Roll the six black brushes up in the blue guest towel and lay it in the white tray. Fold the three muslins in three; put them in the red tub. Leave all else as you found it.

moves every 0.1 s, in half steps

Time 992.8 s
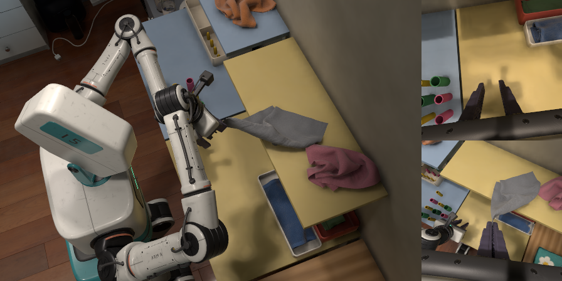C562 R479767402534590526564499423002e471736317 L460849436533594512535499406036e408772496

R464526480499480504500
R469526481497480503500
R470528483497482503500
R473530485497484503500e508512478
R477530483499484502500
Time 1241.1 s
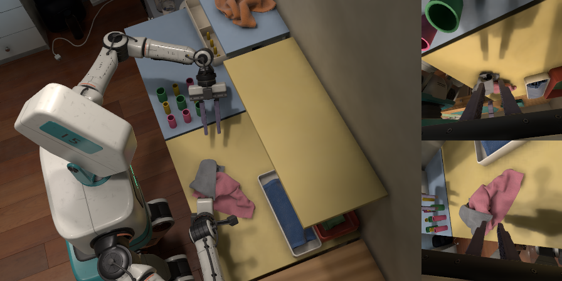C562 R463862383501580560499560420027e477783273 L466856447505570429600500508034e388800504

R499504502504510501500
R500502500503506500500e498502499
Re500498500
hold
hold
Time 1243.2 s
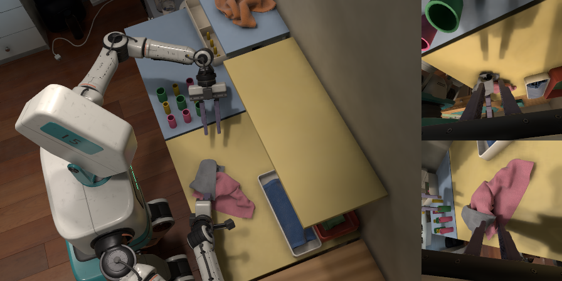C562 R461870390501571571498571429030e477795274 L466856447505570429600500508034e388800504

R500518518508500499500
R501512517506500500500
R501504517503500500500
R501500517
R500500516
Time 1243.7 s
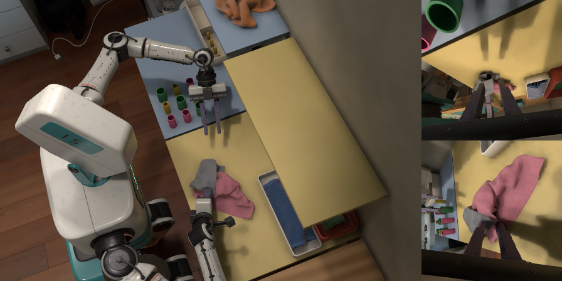C562 R461872395502568573498573432030e478801277 L466856447505570429600500508034e388800504

R501500511e508498515
R502500507
R500500503
hold
hold
hold
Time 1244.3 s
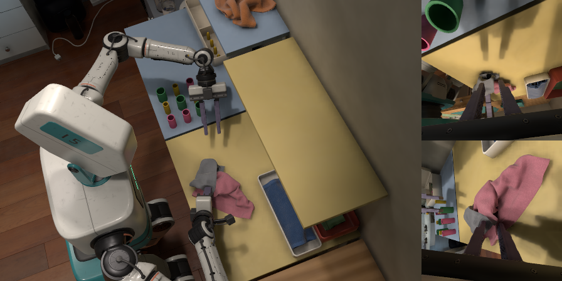C562 R461872397502568573498573432030e479801279 L466856447505570429600500508034e388800504

R500498500504500501503
R500498500508500499504
R501498498514500499500
R501498498521500500505
R501498498524500499500
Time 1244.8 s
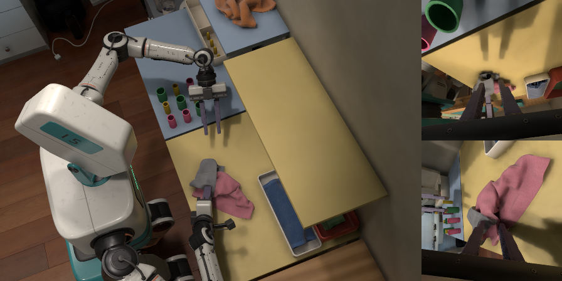C562 R461871396502560580498580440035e475805274 L466856447505570429600500508034e388800504

R500496497523500498500
R500496497517500499500
R501498498511500499500
R500500503
R500500506
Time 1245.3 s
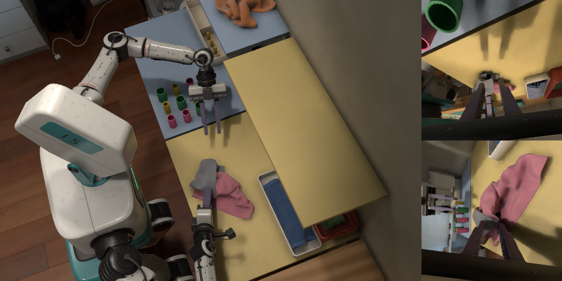C562 R461871396502549587499587451035e468811267 L466856447505570429600500508034e388800504

R499500510
R500500513
R501500514
R501500514
R501500511
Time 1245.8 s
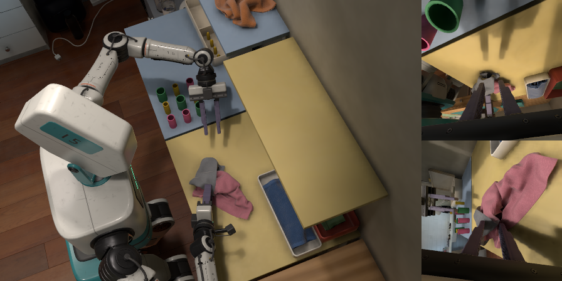C562 R461871399502549587499587451035e470813270 L466856447505570429600500508034e388800504

R499500507
hold
hold
hold
R500496500502500501509
R500492500502500501515
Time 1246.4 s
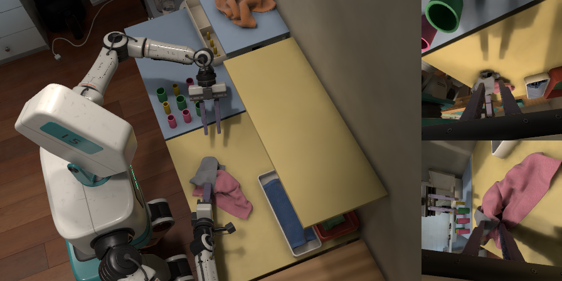C562 R461870400502548587499587452035e470813271 L466856447505570429600500508034e388800504

R500492503500500500500
R500492503500500500518
R500494503
R500496503
R500496506
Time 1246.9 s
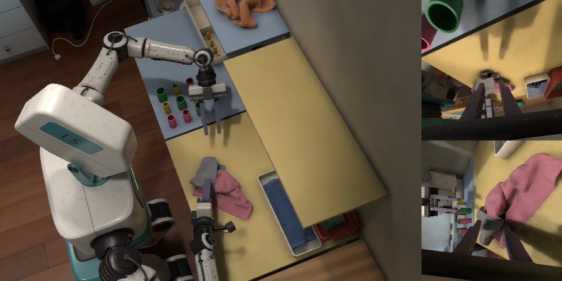C562 R461868401502548588499588452053e471812271 L466856447505570429600500508034e388800504

R500498506
R500500506
R500500506
R499500507
R498500509
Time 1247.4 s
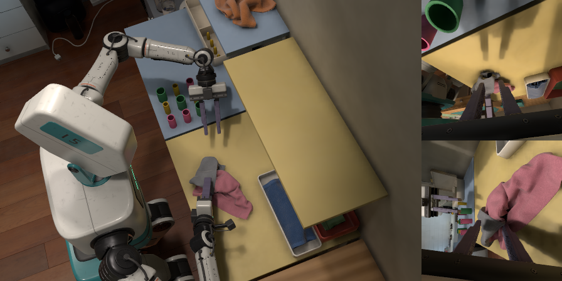C562 R461868402502548588499588452053e472813273 L466856447505570429600500508034e388800504

R498500509
R499500510
hold
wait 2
R500500500500500500496
hold
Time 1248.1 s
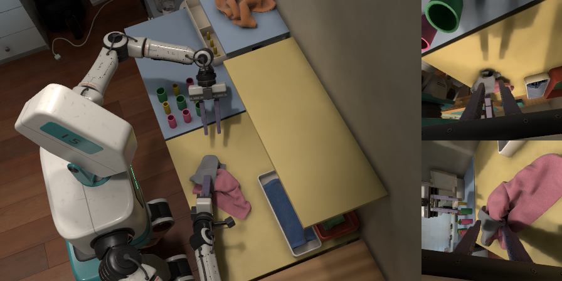C562 R461868404502548588499588452053e472814275 L466856447505570429600500508034e388800504

R498500499500500500492
hold
hold
hold
R501500498500500500495
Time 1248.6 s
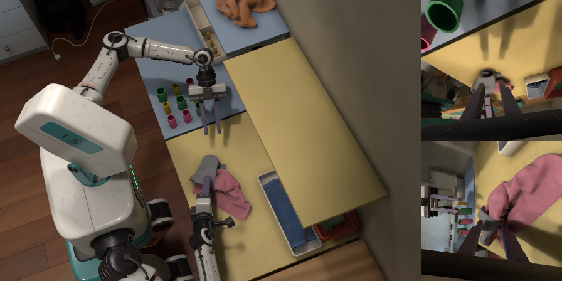C562 R461868404502548588499588452040e472814274 L466856447505570429600500508034e388800504

hold
R501500498500500500494
R500500497
hold
hold
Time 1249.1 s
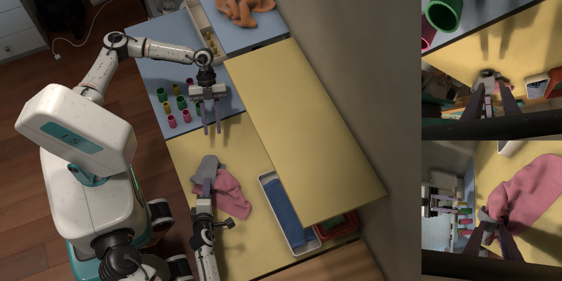C562 R461868404502548588499588452034e472814274 L466856447505570429600500508034e388800504

R500500500500500500496
hold
hold
hold
R500500500500500500494
R500500497
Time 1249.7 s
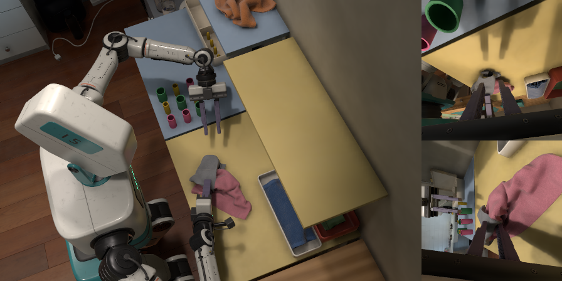C562 R461868404502548588499588452024e472814274 L466856447505570429600500508034e388800504

hold
hold
R500500500500500500496
hold
R500500497500500500494
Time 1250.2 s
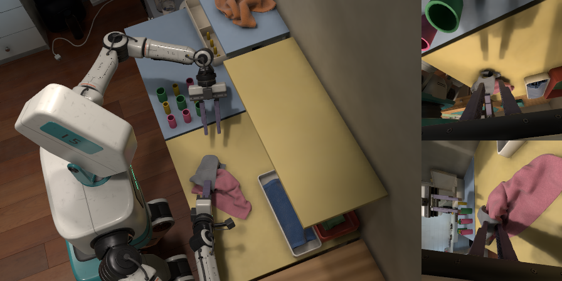C562 R461868403502548588499588452014e472813273 L466856447505570429600500508034e388800504

hold
R500502497500500500496
hold
R500502497500500500496
R500502497
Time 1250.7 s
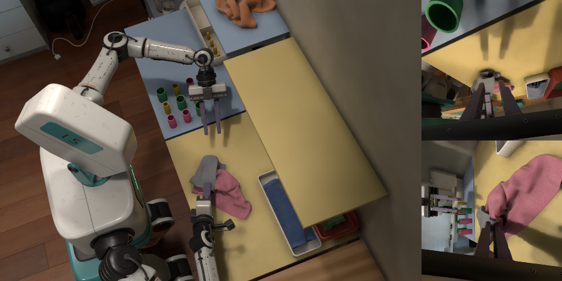C562 R461868403502548588499588452008e471813273 L466856447505570429600500508034e388800504

R500502497
R500502497
R500502497
hold
R501500498
hold
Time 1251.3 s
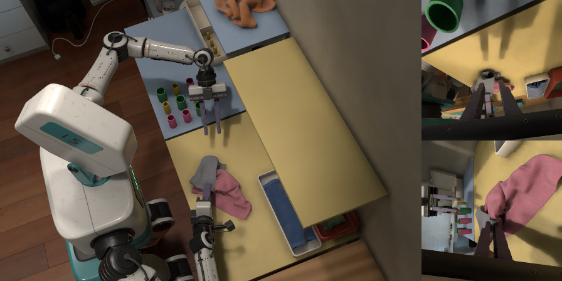C562 R461869402502548588499588452008e471813272 L466856447505570429600500508034e388800504

hold
hold
R500498500498500499500
R500494503 L500500500498500499500
R500488503496498502500e519474511 L501500498497500500500
R500486503493496502500 L503500500496500499500
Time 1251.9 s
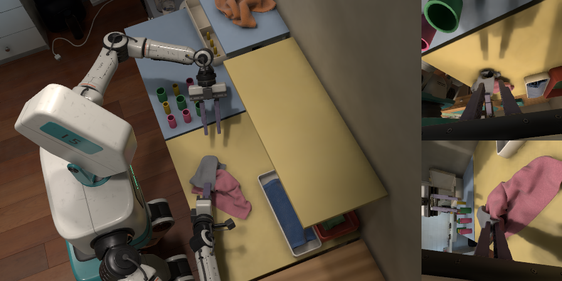C562 R461867402501550586499586450008e473811273 L466856447505569428600500508034e388800504

R502480504490494499500 L504500498496500499500
R499476504490494499500 L501500498496500499500
R502470504487492500500 L501500498494500500500
R503470505486488498500 L501500498494500500500
R503466505484486500500 L503500497494500500500
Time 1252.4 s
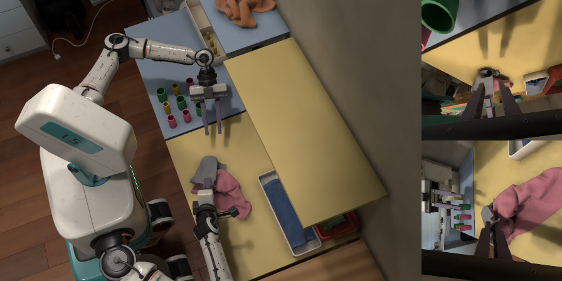C562 R461860403494560580504580440008e481795280 L467856446506566425600500508034e389801504

R503466505483486499500 L503500497496500499500
R505464504481484497500 L503500497494500498500
R505466504481482494500 L504500498493500499500
R507468504482484493500e482348589 L503500500494500500500
R515472507487490491500e487426544 L501500498
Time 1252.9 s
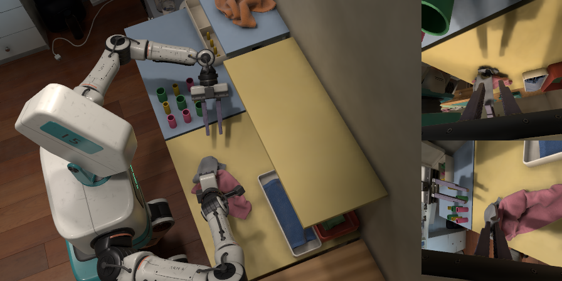C562 R463851404487572568517569430008e483759298 L468856446506562422600500508034e389803503

R512474505488490492500e502514488 L501500498496500499500
R503476500487484494500e507530482 L503500497496500499500
R500476500487482494500 L501500498496500499500
R500480503488486492500 L502500501496500499500
R502484501492488494500 L503500500
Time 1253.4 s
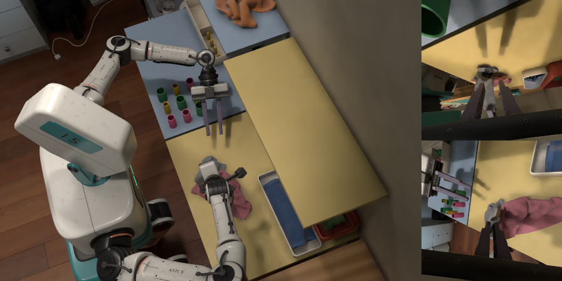C562 R464845405484580558530560425007e483760298 L468856446506559419600500508034e390804503

R503488503495492496500 L503500497497500500500
R502494501498496499495
L500500500497500500500
hold
hold
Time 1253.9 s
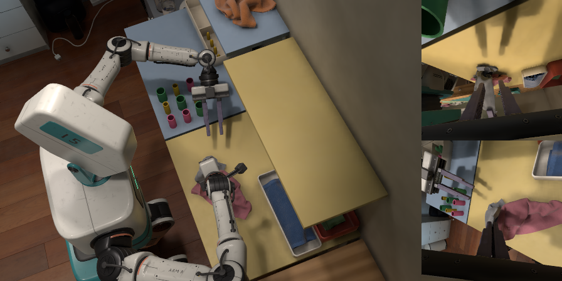C562 R465844405484581556534558426002e483759299 L468856445506557418600500508034e390804503

hold
hold
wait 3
R500498500498500499500 L499500502
R500496500 L497498503500498500500
R500494500498498499500 L495498503
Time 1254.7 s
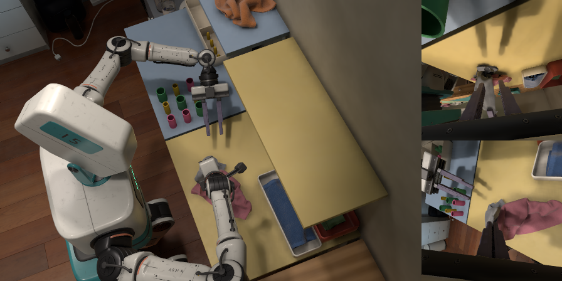C562 R465843405484582555534557425002e483759299 L468856446507557418600500508034e390804503

R500492500497496497500 L493498505497500500500
R500488503497494497500 L495498506497500500500
R499486504497492497500 L494498508497498500500
R500484503495492496500 L492498506
R502482504495490493500 L492498506497500500500
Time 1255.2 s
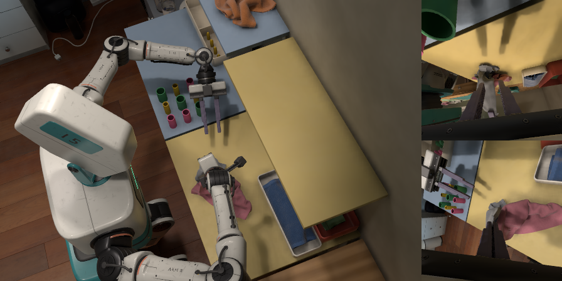C562 R465840406483584552540554426002e483758301 L466855447508556417600500509034e387804503

R500478506495488493500 L492496506496500499500
R499476507494486492500 L491496508
R499474507495484490500 L491498508497498500500
R499472507495482490500 L492498506497498500500
R500470506495480488500 L492498506
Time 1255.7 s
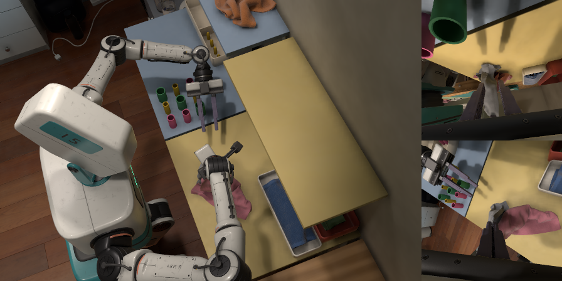C562 R465834407483587546552547429002e483755305 L464855449509553416599500510034e384804504

R499470507495478488500e493480520 L494496508497500500500
R499470507496478486500 L494496508496500499500
R501470508496476486500 L494498508
R501470508499474486500 L493498505498498499500
R501470508500472484500 L495498503
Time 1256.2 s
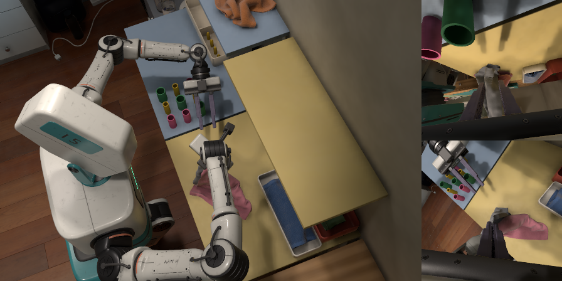C562 R465825410486591539574536443002e481751310 L462854451510551415599500511034e382804504

R498470509501470483500 L495498503497500500500
R499470510504470483500 L496498505
R501470508504470483500
R499472507506468484500e496492502
R499474510507468485500
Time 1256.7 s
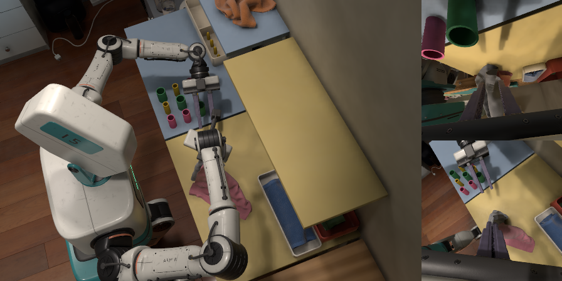C562 R464817412489592538592524468002e481749312 L461853452510550414599500511034e381804505

R501476508509470487500
R500480506510472488500
R500480506510472488500
R499482507509474489500
R500486506506478492500
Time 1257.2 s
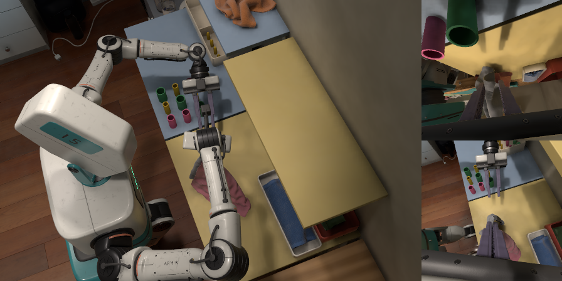C562 R465811414489590543599515493002e482751310 L461853452510550414599500511034e382804504

R499488504507484495500
R500490503507486495500
R499494502505490497500
R499496502501494498500
hold
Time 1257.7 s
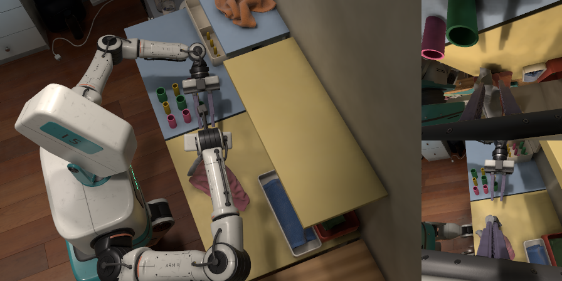C562 R464809415487588546599511508002e482753309 L461853452510550414599500511034e382804505

hold
hold
hold
hold
hold
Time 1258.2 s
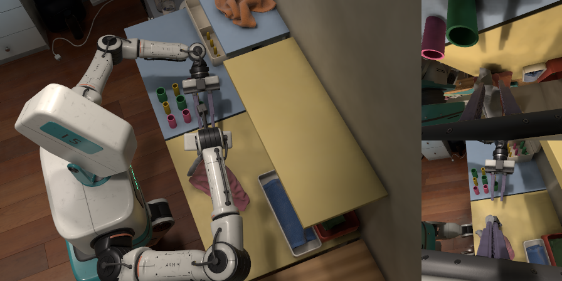C562 R464809415487588546599511508002e482753309 L461853452510550414599500511034e382804505

hold
R500504500 L500500500502498501500
R501508498501498498500
R503514497e500500494 L500502497504498501500
R503520497501498498500 L501502496507498501500
R504526495504498498500 L503502497508496499500
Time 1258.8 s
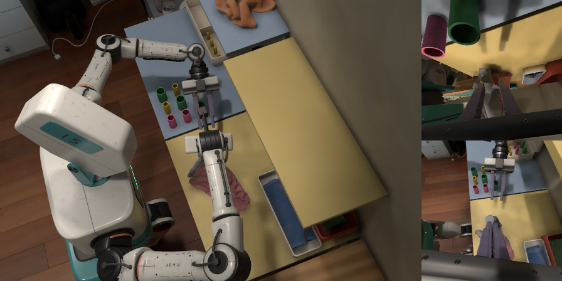C562 R465811414487588546599510509002e483754309 L461854451511553416599500513034e381803505

R504534493504496498500 L502502494510494501500
R505540491503494497500 L504504493513492503500
R506544490503494497500 L505506491514492502500
R509548487505494497500 L505508488516492503500
R511552483507492495500e506528474 L506508484517490504500
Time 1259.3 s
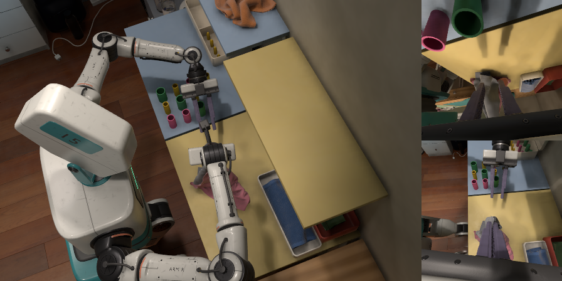C562 R466823412487586549599507514002e485761304 L462855449515563424598500519034e378801506

R513552482507490495500e506532468 L508508481519490503500
R514552478507488498500e504538467 L507508480519490503500
R515548473507488498500 L505510478517490504500
R517542470507490498500 L505510478516490506500
R519536469507492498500 L507508480512492505500
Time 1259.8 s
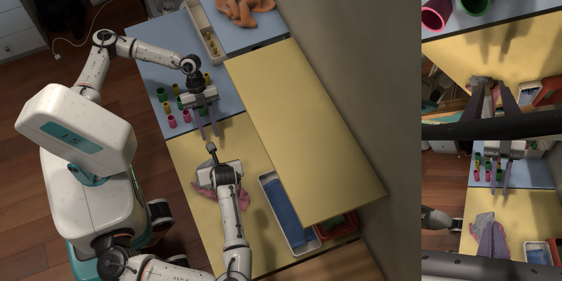C562 R470836405484583554597503524002e486771295 L464858443519575437596500529034e380798506

R519530466507492498500 L507508480510494503500
R519524466507492498500 L507506482510494503500
R517520467506494500500 L506504484509494502500e517490499
R515516473504494501500 L504504485506496502500
R512512476503496500500 L503504490504496501500
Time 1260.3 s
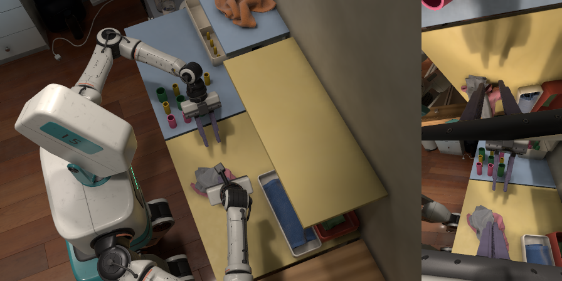C562 R475843397481580557595501530002e483779284 L466859439520581445594500534034e384797505

R509506484503498500500 L502504494
R505504491 L501502496
R503502497500498500500 L500500497502500501500
R501500498 L500500500
hold
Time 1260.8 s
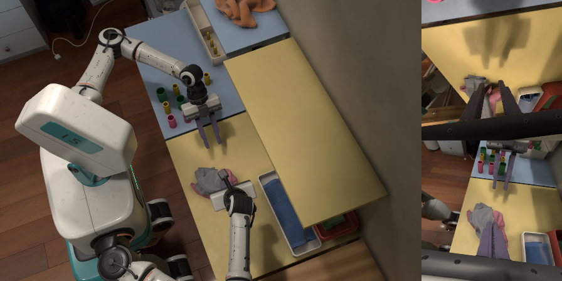C562 R477844394480579558595500532002e481781281 L466860438520582447594500535034e385796505

hold
L501500498500498503500
L503500497501494508500
L505502494501488514500
L508502494502486520500
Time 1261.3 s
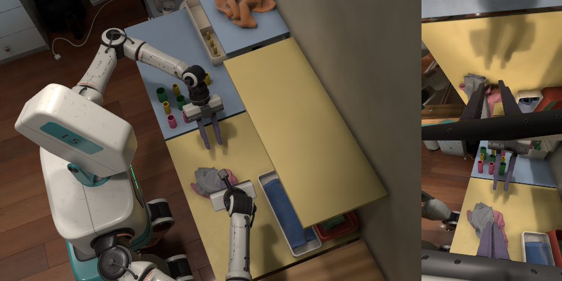C562 R477844394480579558595500532002e481781281 L467860437517584448591507541034e388796505

L508502494502486523500
L506502492502486520500
L505502494500488518500
L505502494500488518497
L505504494500488518500
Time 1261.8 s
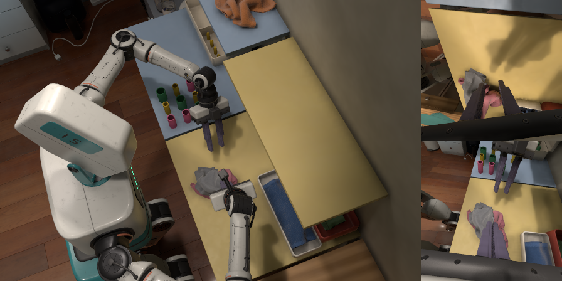C562 R477844394480579558595500532002e481781281 L469861435507586450582524552034e397796502

L506504492499488520500
L506504492499488520500
L505504494499486520500
L505504494499488520500
L504506493496488520500
